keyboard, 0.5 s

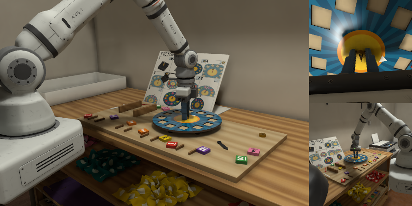R 113 345 1034, 0 100 1, 37 -1 93, 20. Base. Camera 1201, -1 27 96, 100 3 0

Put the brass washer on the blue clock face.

> a1 w3 q1 x10
